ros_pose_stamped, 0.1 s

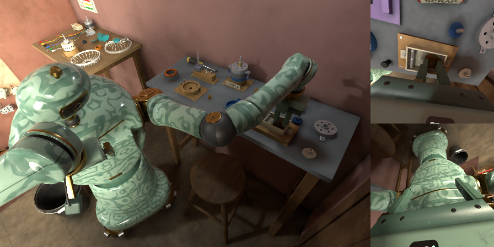R 367 3 202, -52 0 -86, -1 -100 0, 110. L 449 611 54, 1 1 -100, 95 31 1, 22. Base. Camera 738 112 610, -62 28 -73, 50 86 -10
right_pose: {position: {x: 0.3671, y: 0.0030, z: 0.2020}, orientation: {x: 0.963, y: -0.004, z: -0.268, w: 0.001}}
right_gripper: {position: 0.1100}
left_pose: {position: {x: 0.4493, y: 0.6112, z: 0.0544}, orientation: {x: 0.586, y: 0.810, z: 0.005, w: 0.001}}
left_gripper: {position: 0.0216}
base: {forward: 0.0000, left: 0.0000, turn_left: 0.000}

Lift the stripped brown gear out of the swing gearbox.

right_pose: {position: {x: 0.3669, y: 0.0028, z: 0.2021}, orientation: {x: 0.963, y: -0.004, z: -0.268, w: 0.001}}
left_pose: {position: {x: 0.4491, y: 0.6119, z: 0.0491}, orientation: {x: 0.586, y: 0.810, z: 0.004, w: 0.001}}
